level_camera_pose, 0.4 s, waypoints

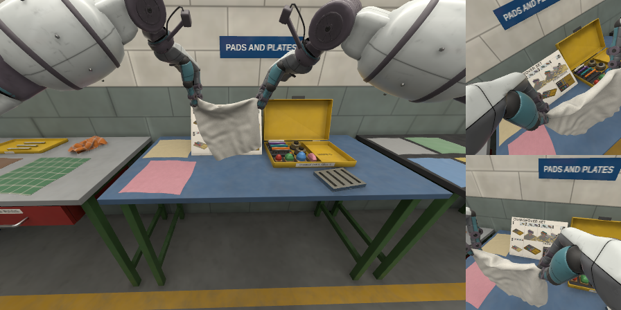R 91 97 545, -50 87 3, 5 -1 100, 0, tips 18 53 153, 30 63 155, 6 62 153. L -129 96 564, 14 99 -2, -18 0 -98, 0, tips 20 -52 153, 34 -61 154, 7 -61 155. Base. Camera 1301, 0 48 88, 100 0 0
R523524386450587503505499600000t500500500i500500500m500500500 L468524391514599498482500402000t500500500i500500500m500500500 B500500500

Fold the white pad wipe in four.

R521527386446584507510498599000t507527488i499479491m501493497 L468522392514599499483501401000t504473489i494518492m500508495
